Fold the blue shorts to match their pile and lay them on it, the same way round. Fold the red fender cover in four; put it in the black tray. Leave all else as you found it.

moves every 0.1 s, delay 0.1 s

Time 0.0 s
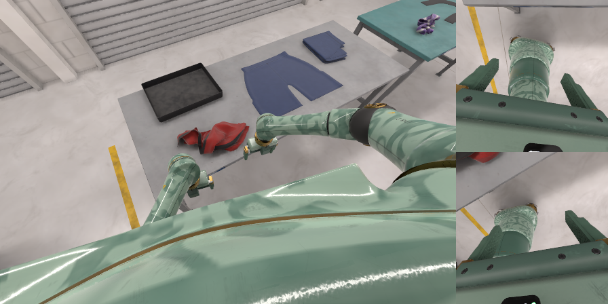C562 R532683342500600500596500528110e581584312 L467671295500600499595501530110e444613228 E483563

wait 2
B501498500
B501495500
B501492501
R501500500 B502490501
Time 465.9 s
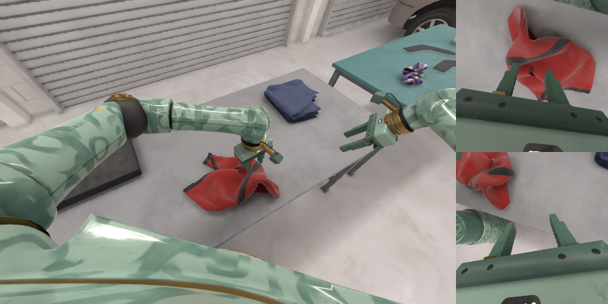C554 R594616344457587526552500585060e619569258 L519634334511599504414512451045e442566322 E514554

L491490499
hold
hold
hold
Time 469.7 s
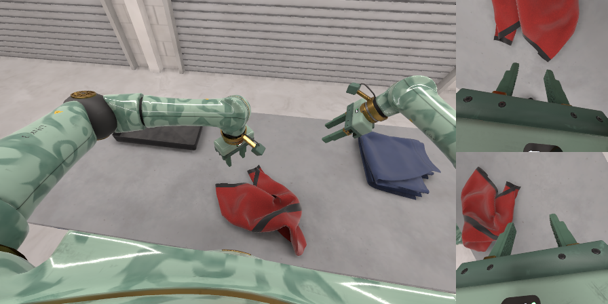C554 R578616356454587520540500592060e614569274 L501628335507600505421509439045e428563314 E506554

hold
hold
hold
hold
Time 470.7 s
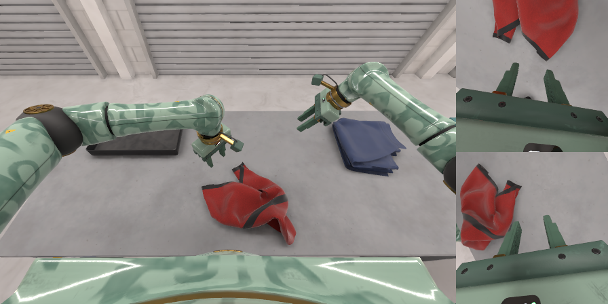C554 R561616364454588513525499597040e607569288 L487627334506600505432508427045e417562306 E500554

R475503496503486491500 L480488496499487501500
R475503496502486491500 L480488496499486501500
R475502496502486491500 L480488496498486501500
R475502495503486492500 L481488496498487500500
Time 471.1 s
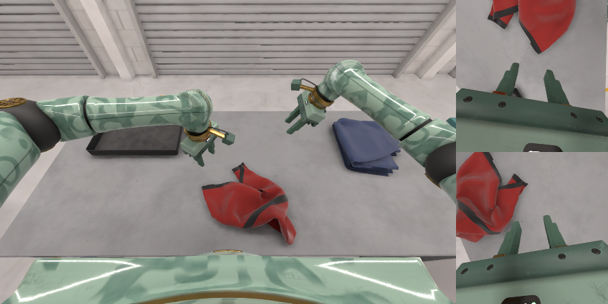C554 R551618362464593508504493600040e601569293 L479622332504600505447507415045e410557305 E500554

R475503495503485492500 L481487496499487500500
R475503496502486492500 L481488495499487501500
R475503496502486491500 L480488495498486501500
R476502496503486491500 L480488496498486501500
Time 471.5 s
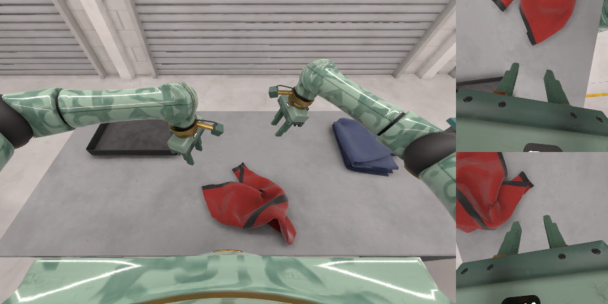C554 R540619361474596505481490598040e594569298 L471617330503600504465505406045e403552302 E500554

R476502497503486492500 L481488496499487501500
R475502496503486492500 L481488496499487501500
R475503496503486491500 L480488496498487500500
R476503497502486491500 L481488496498487500500
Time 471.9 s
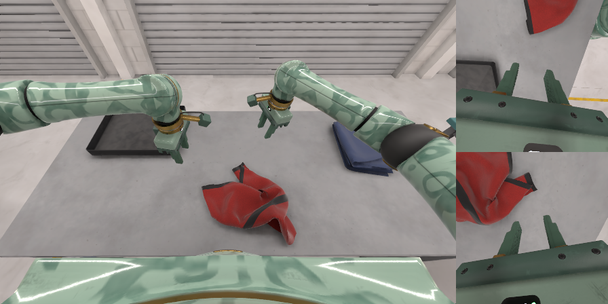C554 R529620359486599504459490591040e584569302 L462612329501600503486503401045e396547299 E500554

R478502497502487492500 L482489496499487501500
R480501497502489494500 L484490496499489501500
R485501498502491495500 L488492497499492501500
R490501499502493496500 L492495498499494501500
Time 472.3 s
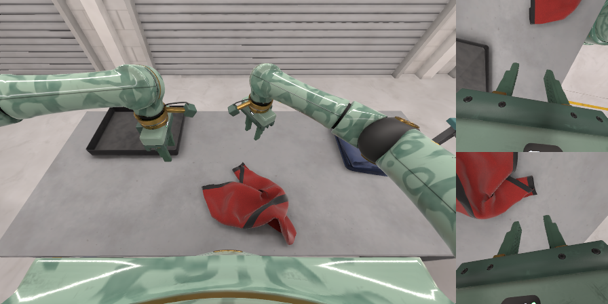C554 R519622358497600506441494581040e574568306 L454607327501600501505501400045e390543295 E500554

R495500499 L496497499
R498500499 L499499499500499500500
hold
hold
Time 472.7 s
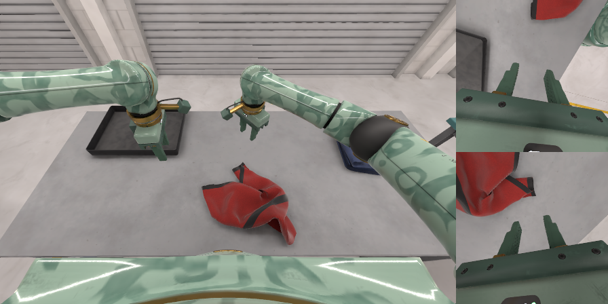C554 R516622358500600507436494577040e571568306 L452606327500600500510500401045e388542294 E500554

hold
R500503500e500503501 L500503500e500504500
R500509500e500509501 L500509500e500509501
R500515500e501515502 L500515500e500515502
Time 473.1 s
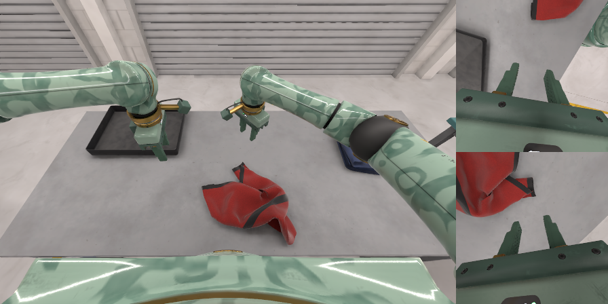C554 R516622358500600507436494577040e571567306 L452606327500600500510500401045e388541294 E500554

R500520500e501520502 L500520500e499520502
R500525500499500500500e501523502 L500525500e499523502
R500525499e501524502 L500525500e499523503
R500524499e502524502 L500524500e499523503
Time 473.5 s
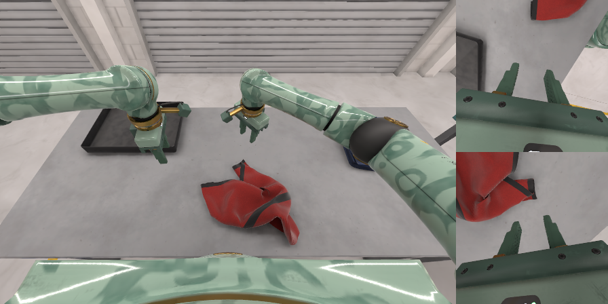C554 R516624356500600506436495577040e571567306 L452607325500600500510500401045e388541294 E500554

R501521500e503522502 L500521499499500500500e499522503
R500520500e502521503 L500520499e499521503
R500520500e503521503 L500520500e499520503
R500520499e503521503 L500520500e499521503
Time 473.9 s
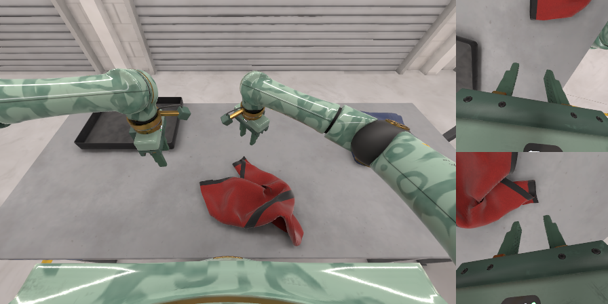C554 R516624354500600506436495577040e572568305 L452608323500600499510499401045e388542293 E500554

R500518499e503520503 L500518500e498519503
R500518500e503520504 L500518499e498519503
R500520500e503521504 L500520499e498521503
R500521499e504521504 L500521500e498521503
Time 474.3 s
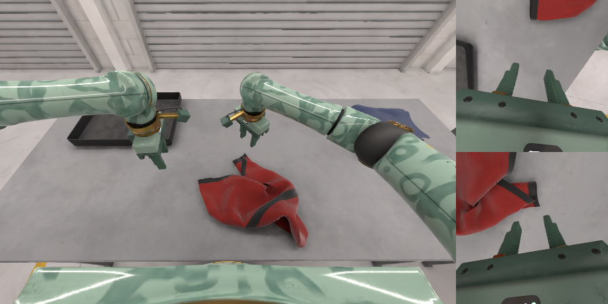C554 R516624352500600507436495577040e573568304 L452608321500600499510499401045e387541292 E500554

R500520499e504520504 L500519500e498520504
R500519499e504519505 L500519499e498520504
R500517500e504518506 L500517499e498519504
R501513500e505516507 L500513499501500500500e498516504
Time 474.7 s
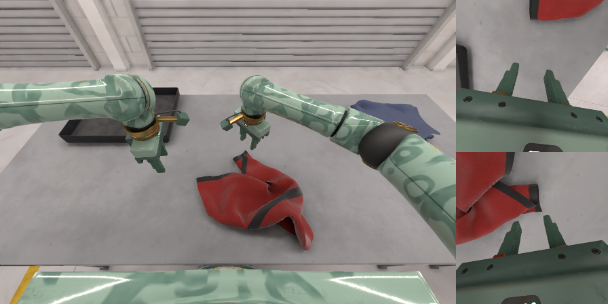C554 R516624348500600507436495577040e575568303 L452607318500600499510499401045e386541290 E500554

R500507500e504509505 L500507500e498509503
R500501499501500500500e502501502 L501502499
hold
hold
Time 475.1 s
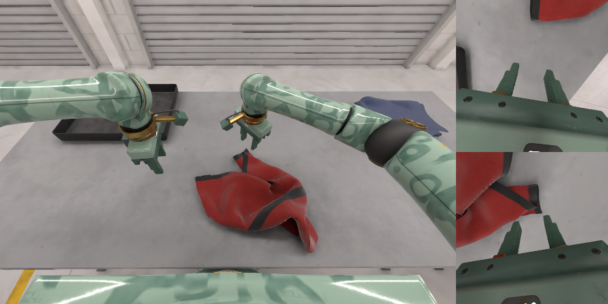C554 R516621347500600508436494577040e576567303 L452605316500600500510500401045e386541290 E500554

hold
hold
R502504504498499500500
R503509509497499500500
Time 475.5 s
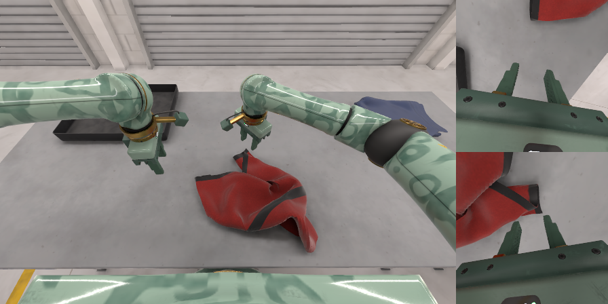C554 R516622347500600507436495577040e576567303 L452605316500600500510500401045e386541290 E500554

R504514513497499500500
R505518514496499499500
R504521510496499499500
R502522505497499500500
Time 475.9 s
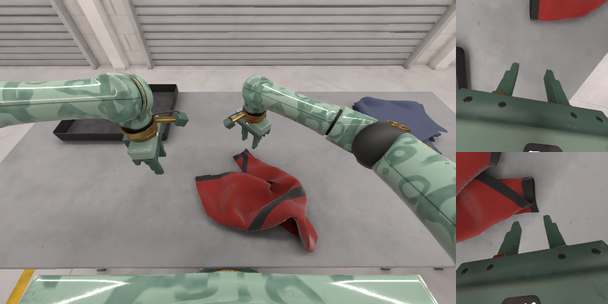C554 R518629353501600501435500576040e571569303 L452605316500600500510500401045e386541290 E500554

R501521502
R500519500500500500500
R501515499
R500511499
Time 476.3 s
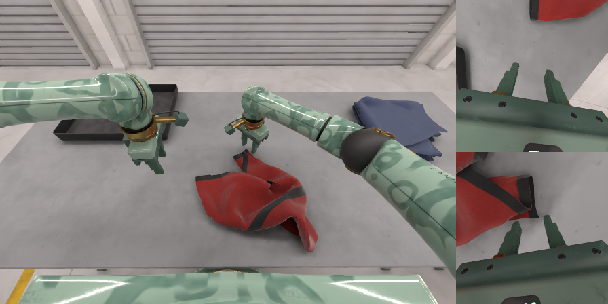C554 R518638353501600498434502575040e567572302 L452605316500600500510500401045e386541290 E500554

R500506500
hold
hold
hold
hold
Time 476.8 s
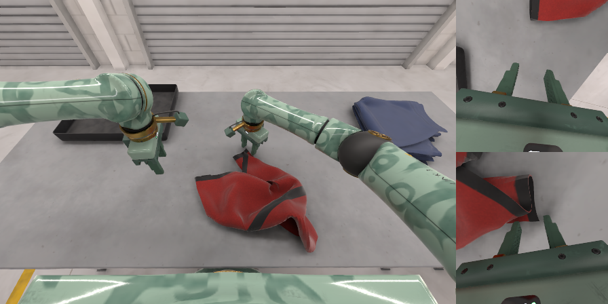C554 R519640354501600499434502575040e566574302 L452605316500600500510500401045e386541290 E500554

R500501498500501500500
R500502497
R500502497
R499500497
R498500496
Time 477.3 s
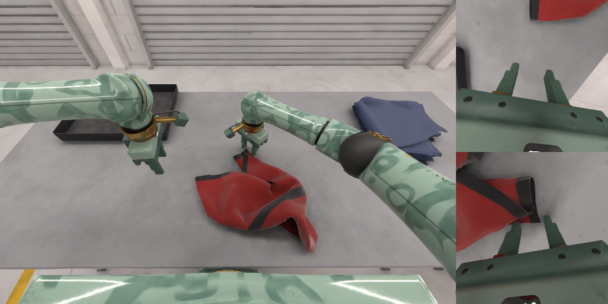C554 R518641353501600499435502576040e567574302 L452605316500600500510500401045e386541290 E500554

R497500496
R496500496
R495500496
R496500497
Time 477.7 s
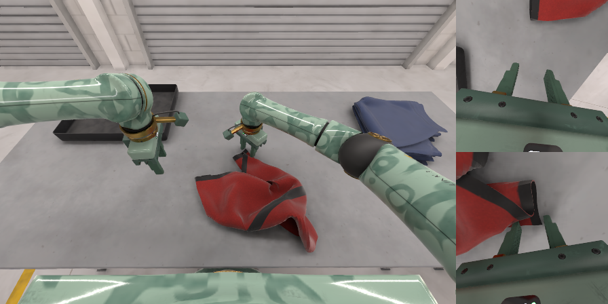C554 R517641351501600499435502576040e567574301 L452605316500600500510500401045e386541290 E500554

hold
hold
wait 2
R500501500
R500502499
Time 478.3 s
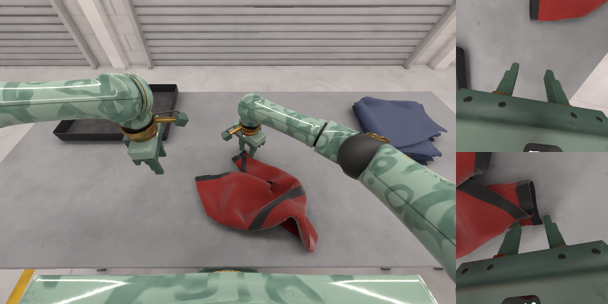C554 R516641351501600499435502576040e566575301 L452605316500600500510500401045e386541290 E500554

R500503499
R500503499
R500504499
R500503499
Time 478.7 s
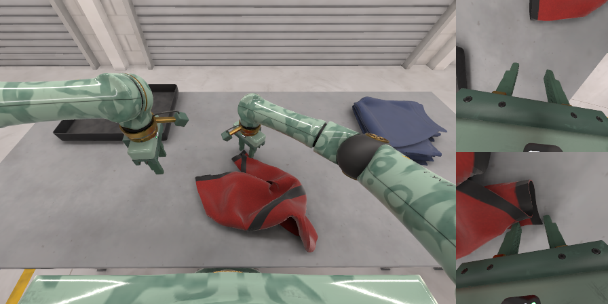C554 R516641351501600499435502576040e566575301 L452605316500600500510500401045e386541290 E500554

hold
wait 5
R501503499499500499500
hold
R500503500499500499500
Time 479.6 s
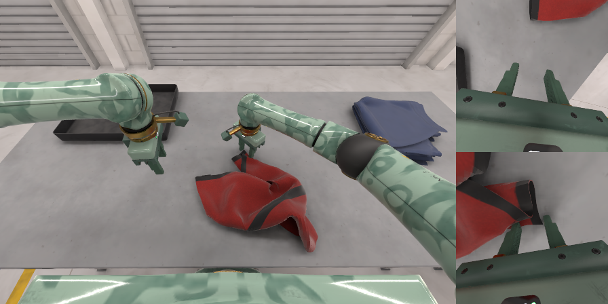C554 R516641351502600498435503576040e565575301 L452605316500600500510500401045e386541290 E500554

R500502500499501499500
R500503500499501499500
hold
R501503499
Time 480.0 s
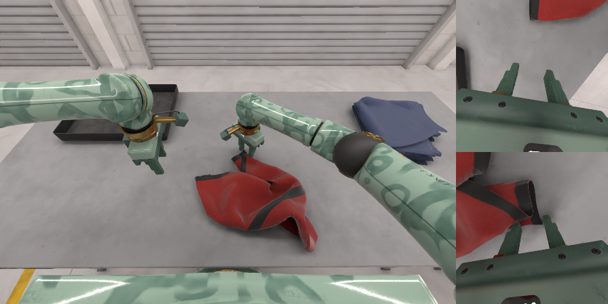C554 R516641351503600497435504576039e564574302 L452605316500600500510500401045e386541290 E500554

hold
R501502500
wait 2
R501502500500500500500
R500502500501500501500
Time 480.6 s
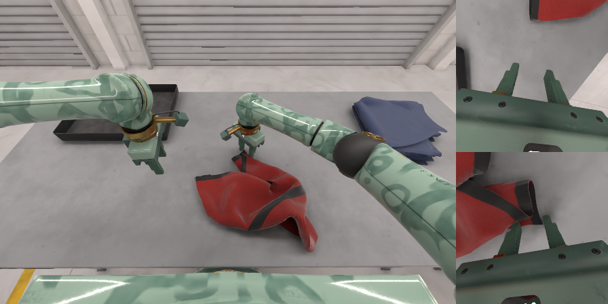C554 R516641351503600497435504576040e564574302 L452605316500600500510500401045e386541290 E500554

hold
R501502500
R501503499500500500497
hold
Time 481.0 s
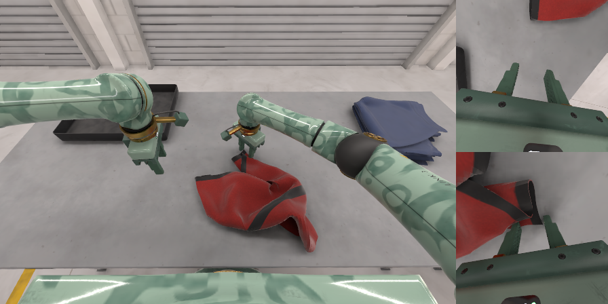C554 R516641351502600497435503576040e565575302 L452605316500600500510500401045e386541290 E500554

R502502498500500500495
R502503498
R502503498500500499497
hold
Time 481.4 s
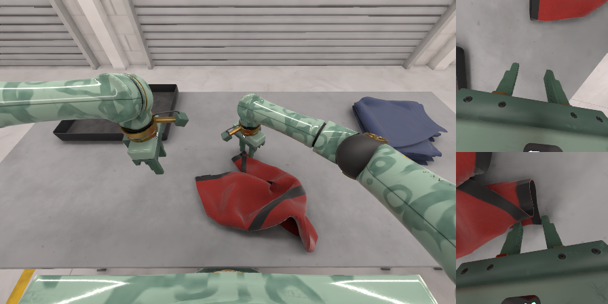C554 R516641350502600497435503576032e566575301 L452605316500600500510500401045e386541290 E500554

R502502498500500500497
R503503498
R502503498500500500497
R502503497
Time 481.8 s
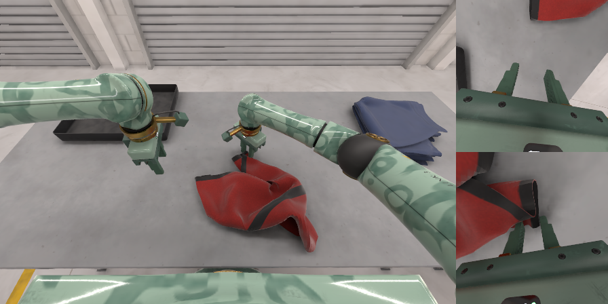C554 R517641350502600497435504576025e566575301 L452605316500600500510500401045e386541290 E500554

R502503498499500500497
R502502498
R502503498500501499497
R502503497
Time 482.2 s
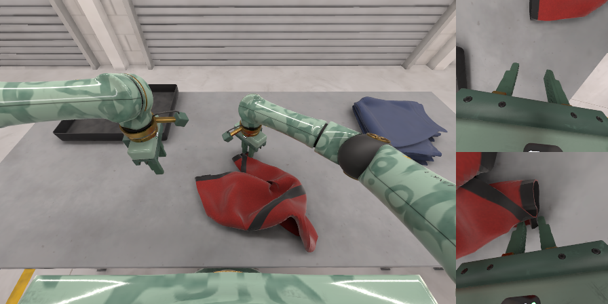C554 R517641349502600496435504576019e567575301 L452605316500600500510500401045e386541290 E500554

R502503497499500500497
R502503498499500500500
R502503498500500499497
R503503498500500499500
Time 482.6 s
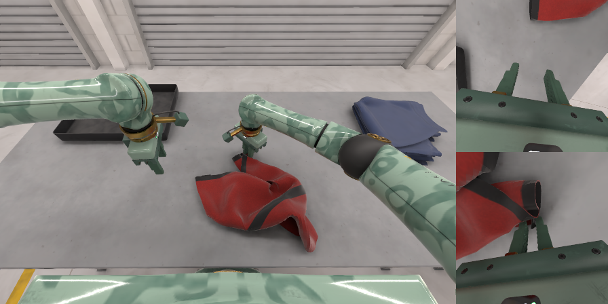C554 R518641349503600496435505576013e567575301 L452605316500600500510500401045e386541290 E500554

R503503497499500500494
R504502497499500500494
R503503497
hold
